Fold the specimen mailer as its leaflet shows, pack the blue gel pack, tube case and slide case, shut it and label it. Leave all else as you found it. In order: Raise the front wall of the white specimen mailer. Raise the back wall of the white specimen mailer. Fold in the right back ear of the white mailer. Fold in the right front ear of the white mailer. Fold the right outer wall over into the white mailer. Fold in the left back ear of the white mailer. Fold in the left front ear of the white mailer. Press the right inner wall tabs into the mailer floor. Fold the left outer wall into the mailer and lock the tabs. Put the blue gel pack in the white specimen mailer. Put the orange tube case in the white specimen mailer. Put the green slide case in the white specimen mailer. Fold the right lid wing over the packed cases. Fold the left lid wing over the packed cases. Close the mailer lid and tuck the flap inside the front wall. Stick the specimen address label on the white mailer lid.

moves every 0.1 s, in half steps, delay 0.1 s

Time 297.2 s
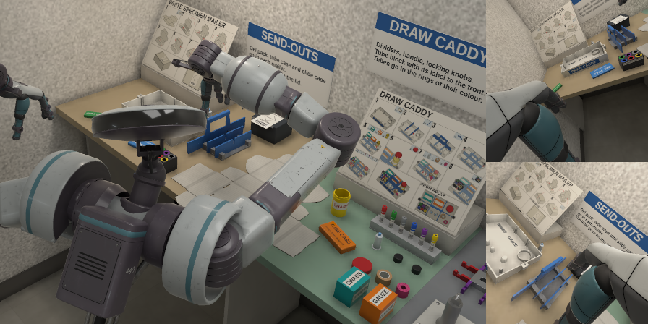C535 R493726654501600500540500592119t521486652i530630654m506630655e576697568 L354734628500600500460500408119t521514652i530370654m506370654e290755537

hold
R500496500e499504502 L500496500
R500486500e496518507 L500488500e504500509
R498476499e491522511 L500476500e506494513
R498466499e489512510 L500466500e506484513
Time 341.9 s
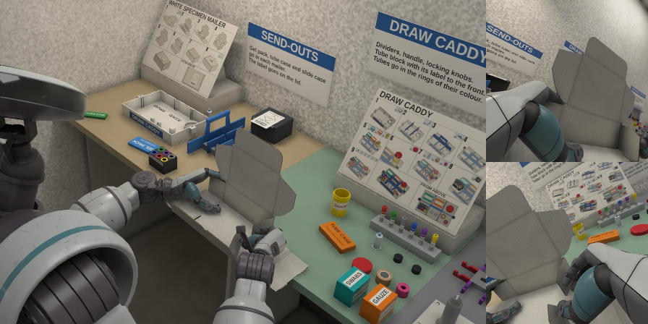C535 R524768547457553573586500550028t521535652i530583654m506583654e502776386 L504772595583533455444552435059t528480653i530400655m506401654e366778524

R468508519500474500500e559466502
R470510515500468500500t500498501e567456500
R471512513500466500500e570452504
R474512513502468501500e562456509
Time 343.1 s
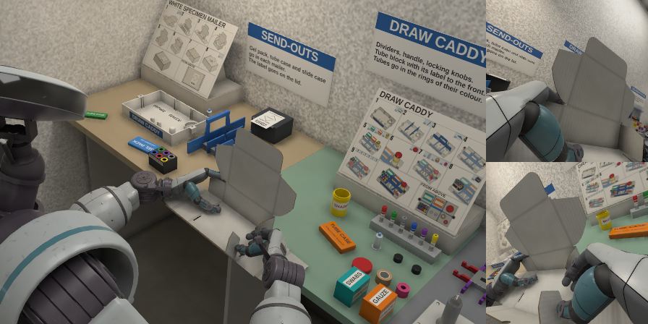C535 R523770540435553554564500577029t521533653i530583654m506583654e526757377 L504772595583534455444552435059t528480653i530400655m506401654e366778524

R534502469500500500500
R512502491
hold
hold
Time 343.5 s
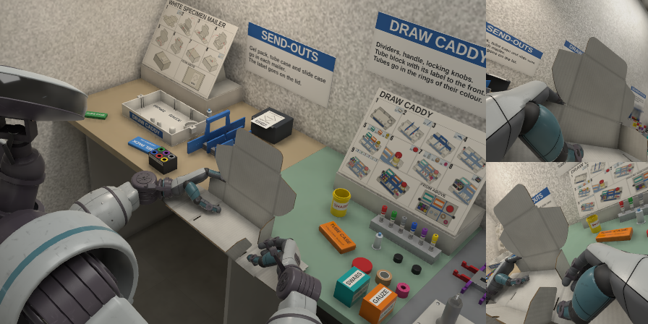C535 R530770533435553554564500577030t521532653i530583654m506583654e529753370 L504772595583534455444552435059t528480653i530400655m506401654e366778524

hold
R518504517496506495500
R535504532491514492500
R542502539490516489500t500501500
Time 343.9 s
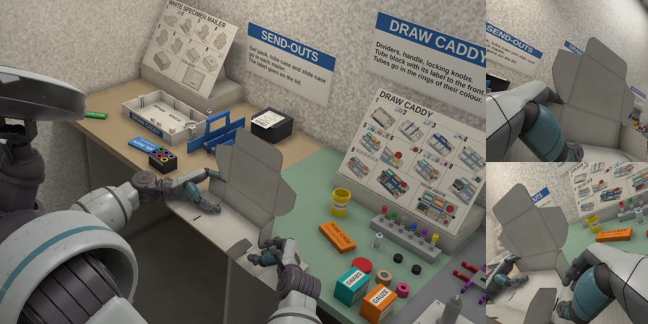C535 R531770534436554555565500576030t521532653i530583654m506583654e529753372 L504772595583534455444552435059t528480653i530400655m506401654e366778524

R540506535490516489500
R526514522 L504518498499500502500
R511520509 L503518499497500505500
R501524503 L504518500493500508500
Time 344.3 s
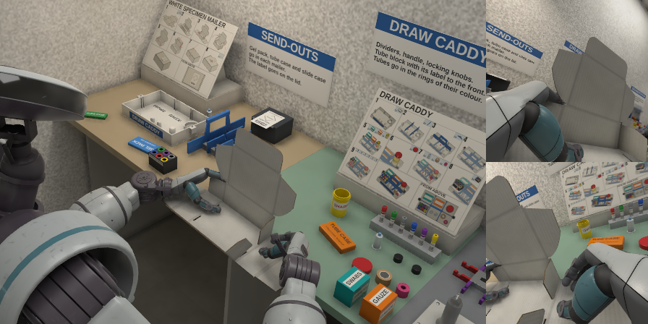C535 R539772540445561557572500569029t521533653i530583654m506583654e529755379 L504772595583534455444551435059t528480653i530400655m506401654e366778525

R499528502 L504516500493498508500
L503502499
R498522499 L502488497501500503500
Rm498503503 L497486494502502504500t495504500
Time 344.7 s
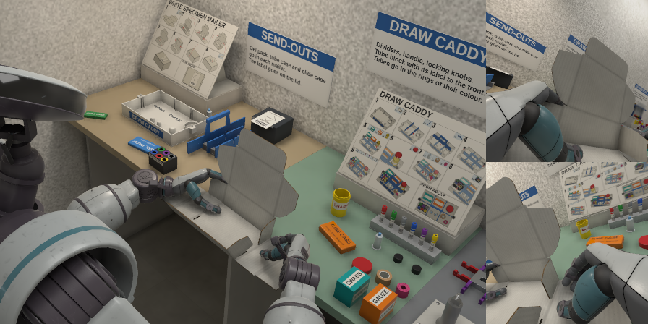C535 R540774541446561558572499569028t521533653i530583654m507581653e528756379 L504772595581535454442545432059t526481653i529401655m506401654e363776527

Rm498504503 L494492490501502505500t496502500
L491500488500500507500t497501500
Rm497505503 L493502489500500507500t497501500i500501500
L497504494t496501500
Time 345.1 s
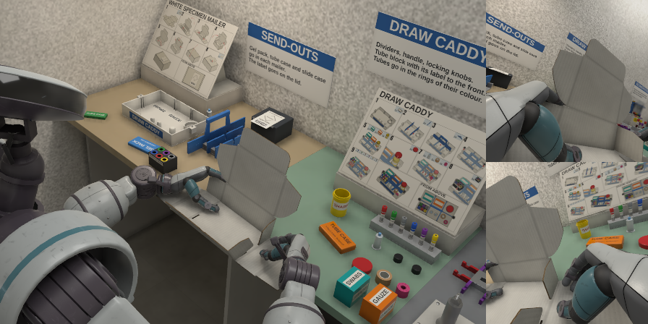C535 R540773541446561558572498569028t521533653i530583654m507581653e528756379 L503770593580538453440543433060t524481653i529401655m506401654e359775529

Rm497506504 Lt496502500i501502500
L503514499502502501500t496502500
Rm497507504 L503524499t495503500
L503528499
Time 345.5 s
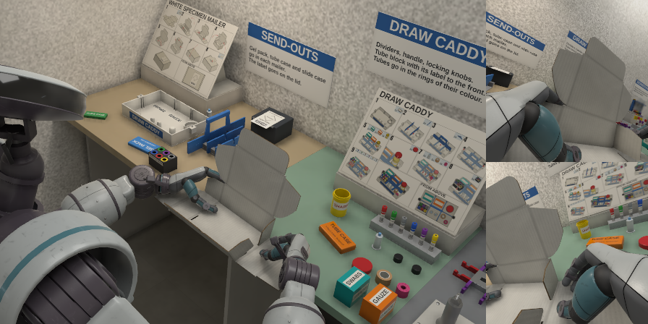C535 R539773541446561558572498569028t521533653i530583654m506580653e528756379 L502771592579539453439542433059t524481653i530401655m506401654e358774529

Rm497508504 L505526499t494504500
Rm497509504 L505522499t492505500
Lt490507500
Li500502499
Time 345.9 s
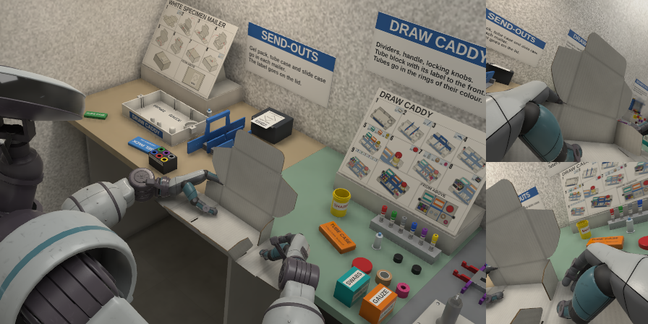C535 R539773541446561558572498569028t521533653i530583654m505582654e528756379 L501773592579539452439541433056t526478653i530401655m506401654e359775528

Rm498509504 Lt488509499
Lt486510499
Lt485511499i500501500
R501516503t500497500i500502500m498512504 Lt484512499
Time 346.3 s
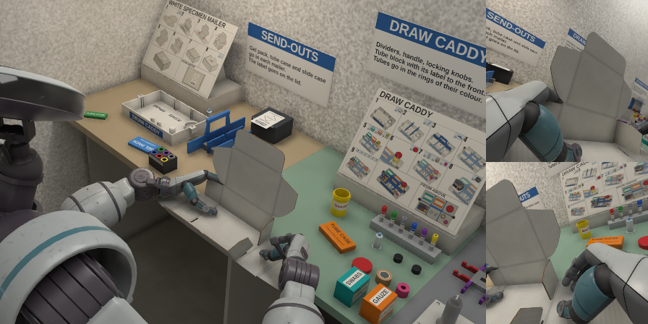C535 R539773540446561558572498569029t521533653i530583654m506582654e528756379 L502773592578539452438541433056t526478653i530402654m506401654e358775529

R501494503t500494499i500506500m497516503 Lt483513499
R502472501494492499500t500491500i500509500m497521503 Lt482513499
R506456497488474488500t500489500i500511500m498522500 Lt481514499i500501501
R510450492484460479500t500489500i500511500m502507498 Lt480514499
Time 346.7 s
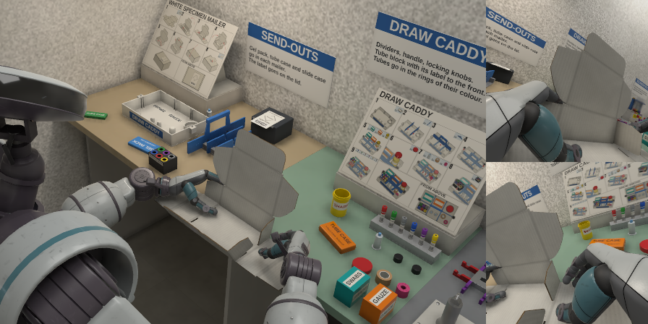C535 R539769540445564554569499572047t521527653i530590654m503599657e530755379 L502773592578539452438540433057t526479653i530402654m506401654e358775529

R511452485484454477500t500488500i500511500m503501497 Lt479514499
R509454484484452477500 Lt479514498
R508452486484450477500 Lt478514498
R506454490482450476500 Lt478515497
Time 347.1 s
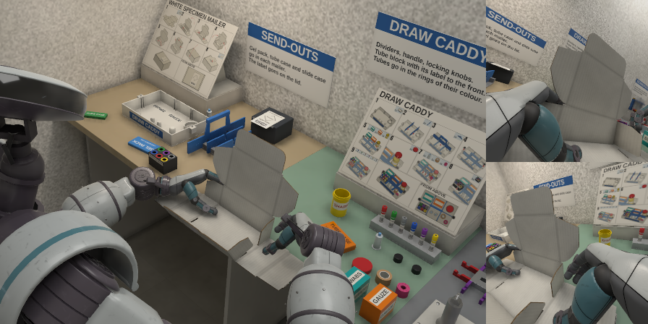C535 R541759536444578527542498591068t521514653i530602654m506603654e543740385 L502773592578539451438540432058t525480653i530402655m506401654e358775529

R501458494482450476500 Lt477515497
R496464500485452475500 Lt477516497i500499500
R486470508494454471500 Lt476516497
R477476516501456466500 Lt475516497
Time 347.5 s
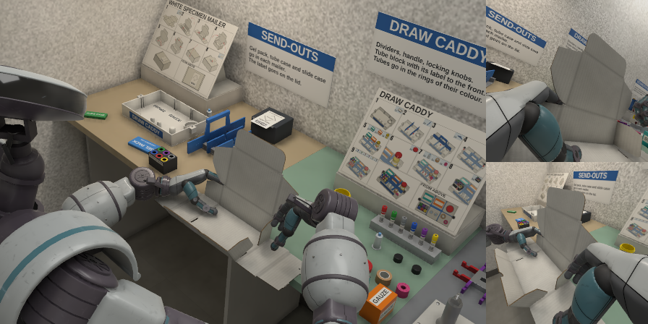C535 R541751533456590500508504600069t521513653i530602654m506603654e550730396 L502773592579538451438540432058t524480653i529402655m506401654e358775529

R469482526509458466500e511476544 Lt475517496
R462488533511458465500 Lt474517496
R462494538511460465500 Lt474518496
R459494539511460465500 Lt488509499i501502499
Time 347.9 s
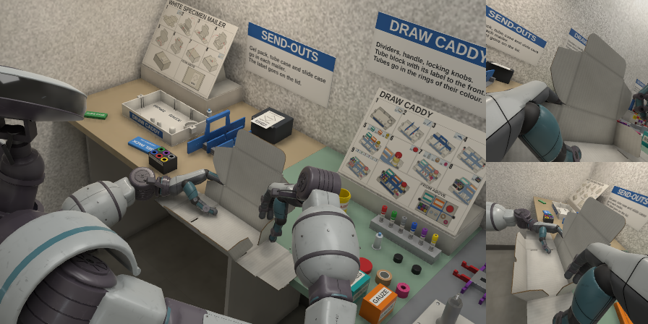C535 R535748538482598496477500597069t521513653i530602654m506603654e553725406 L502773592579538451438540432058t524480653i529402655m506401654e358775529

R460494537513460466500 Lt496499500i501505499m500502500
R460498537513460466500 Lt497492499i500508499m500504499
R462502533513460466500 Lt496494500i500506500m500503500
R459514539513458470500 Lt495499500i500503500m500501500
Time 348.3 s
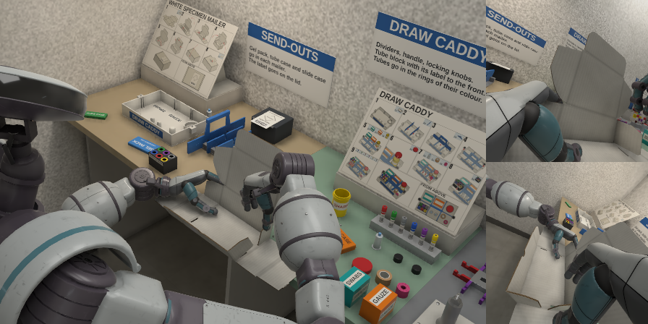C535 R527747546509600504449501586069t521513653i530602654m506603654e552723416 L502774592578539452438540433051t527476653i530405654m506404654e358775529

R455532553512456479500 Lt495505500i500500501m500498500
R450552566510454487500 Lt495507500i500499500m500498500
R456568567508456491500 Lt495508500i500499500
R471574557507464492500 Lt494509501
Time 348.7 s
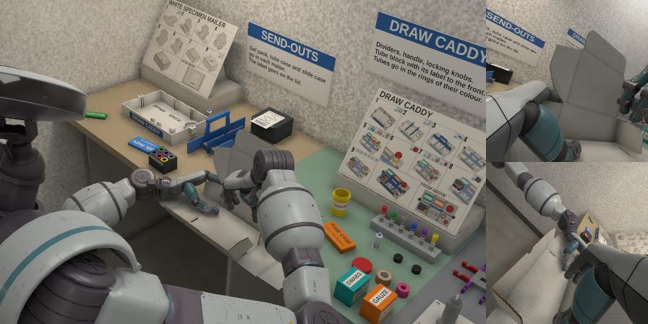C535 R518754558520597517424504565069t521513653i530602654m506603654e549725427 L502774592578540452438541433050t527474652i530404654m506403654e359775529

R488572540505480496500 Lt494509501i500499500m500499500
R505570526m500499500 Lt494509501
R515570518e485520505
R518562517e488514505 L502506497t494510501
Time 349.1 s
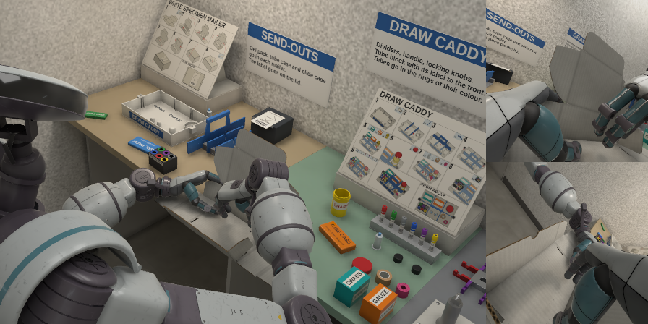C535 R516769567520596522416505555069t521513653i530602654m506603654e543730435 L502774592578540452438541433052t528474653i530402654m506402654e359775529

R518532520 L502492497
R518512520 L503484499
R520512517 L503488502e495496509
R520514517i499501501 L506496506503498499500t497501500i500502501m500502501
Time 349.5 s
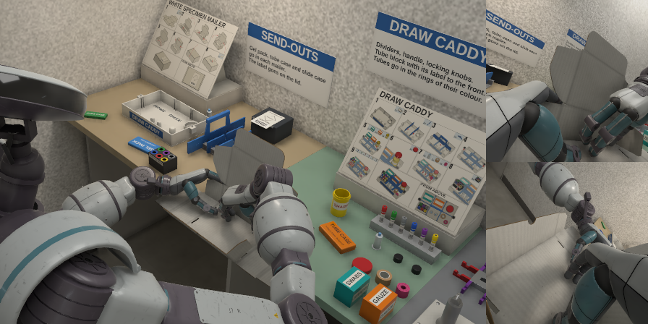C535 R519774571518596523416503554069t521513653i530602654m506603654e541731437 L502772592578540452438541433059t524482653i530403654m506402654e358775529

R519514516499504497500i499501501 L508500507
R517514515 L510500506500498500500i500502500
R516514512498504496500 L509500505502496501500m500501500
R515512511498504496500 L507500504
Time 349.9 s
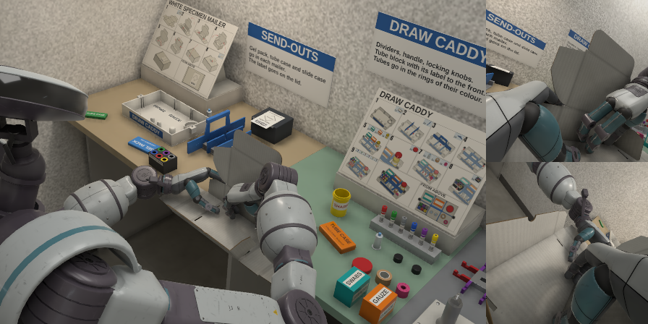C535 R522774574518596523417502555069t522513653i530602655m506603654e541731439 L504771593579539453440541432057t522481653i529405655m506404655e359774530

R513512510 L505500503t500501500i501497500m500498500
R510512506 L505500503i501497500
R507514504 Li502497500
L500502500
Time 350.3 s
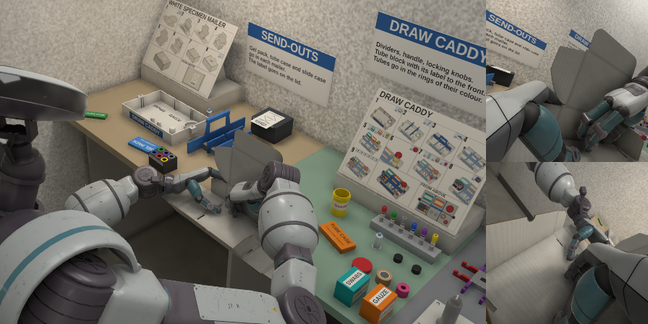C535 R524774575518596522417502556069t522513653i530602655m506603654e540731441 L505771594580539454440541431059t522481653i529402655m506402655e359774530

Rt498501500 L500510500503498499500i502499500
L500516500t499502500
L501522498
L501524498502500501500t496503500
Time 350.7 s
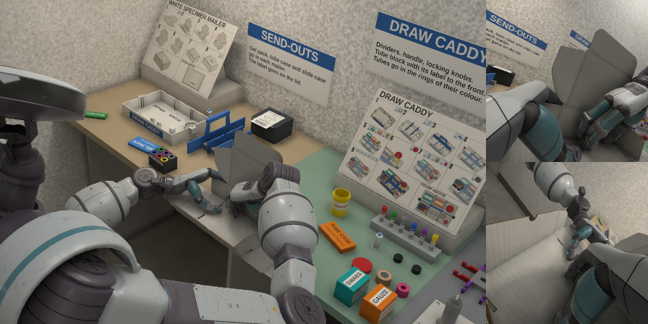C535 R524774575518596522417502556068t522514653i530602655m506603654e540731441 L505772594580539455441542431059t525480653i531400654m506402655e360775529

Ri500501500 Li500502500
Rt499500500 Lt492506499
Lt490507499i499503500
Lt489508499i499504500m500500499
R501502498t499496500i500504500m500503500 Lt488508500
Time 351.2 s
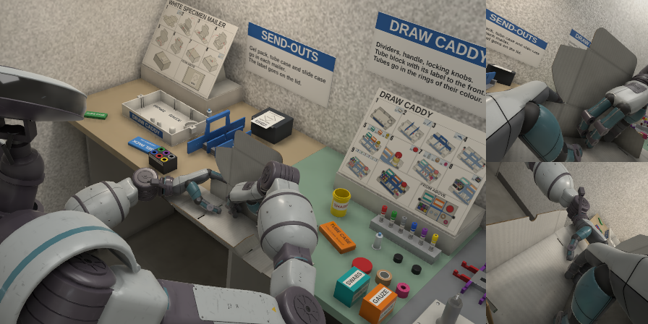C535 R524774575518596522417503556068t521514653i529602655m506603654e540731441 L504773594580539455440541431058t527479653i531399654m506402655e360775529

R494480490t499492500i501509500m500506500 L503516499504500498500t487509500i499504500
R490452478497506501500t500489499i501513499m500510500 L502516497507500495500t486509500
R495428458499516509500t501489500i500511500m500511500 L500516496507500495500t484509500
R506424439499524518500t501492500m500509500 L500516496507498495500t483510500m500500501
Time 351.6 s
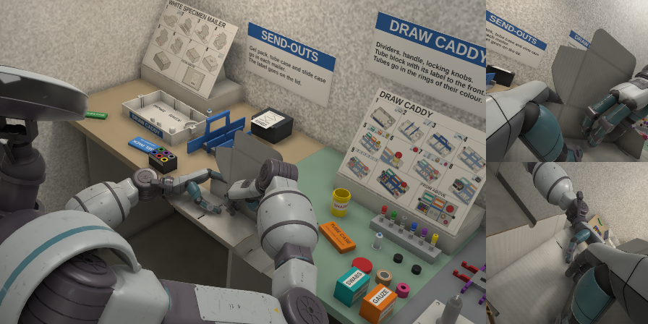C535 R523769573519596521418503558082t520507653i530611655m506608654e542729439 L505773594580539455441543432058t527480653i530401654m506402654e361775529

R523436425498528524500e532490421 Lt482511500i500503501
R537456420496532527500e529494410 Lt481512499
R551482416495534529500e522506399 Lt480512499
R559502414496534530500e513512394 Lt479513498i501502500
